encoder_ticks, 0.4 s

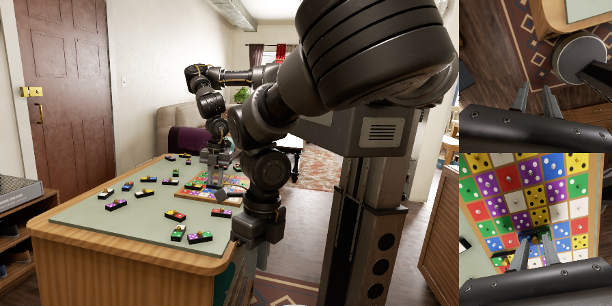R joints 90 33 -117 133 -69 -18 125, 358 -230 52, 0 0 -100, -88 48 0, 26. L joints 96 41 -123 132 -65 -15 -60, 372 276 67, 0 0 -100, -83 -55 0, 26. Torso joints 787. Base. Camera 545 701 413, -24 -94 -25, -97 23 5
3069,2424,713,3557,1261,1838,3468,26,3144,2510,650,3547,1312,1880,1363,26,787,0,0,2048

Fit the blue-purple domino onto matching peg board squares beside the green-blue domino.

3107,2442,726,3584,1247,1874,3455,26,3144,2509,651,3547,1312,1881,1364,26,787,0,0,2048
